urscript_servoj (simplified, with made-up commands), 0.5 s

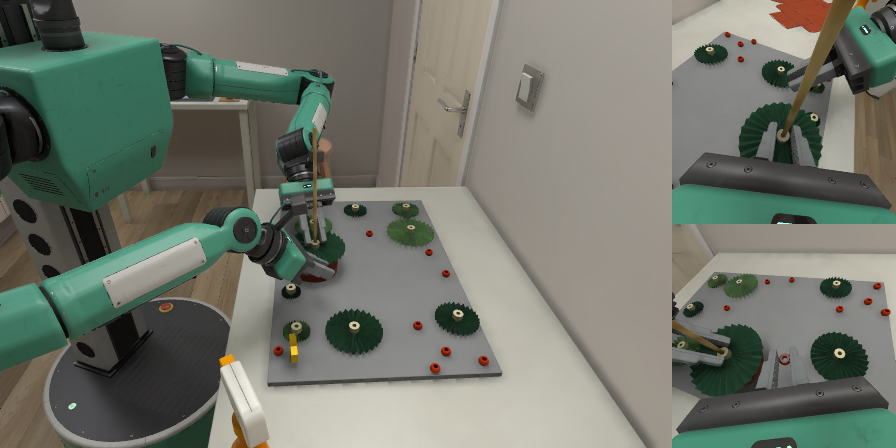R joints 73 48 -84 115 -126 44 31, 623 -88 90, 53 55 -65, 72 -70 0, 16. L joints 77 40 -90 118 -129 43 35, 572 2 89, 44 -62 -65, -82 -57 0, 21. Torso joints 544. Base. Camera 829 -668 591, -25 80 -55, 95 32 2
right: servoj([1.2757, 0.8325, -1.4580, 2.0005, -2.2012, 0.7600, 0.5327])
right: rq_move(218)
left: servoj([1.3451, 0.6937, -1.5657, 2.0538, -2.2443, 0.7551, 0.6109])
left: rq_move(205)
set_torso([0.544])
set_base([0.000, 0.000, 0.0000])

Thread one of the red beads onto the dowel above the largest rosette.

right: servoj([1.4438, 0.8177, -1.4058, 2.0393, -1.9848, 0.8728, 0.4791])
right: rq_move(222)
left: servoj([1.3441, 0.6997, -1.5638, 2.0624, -2.2515, 0.7573, 0.6130])
left: rq_move(183)
set_torso([0.545])
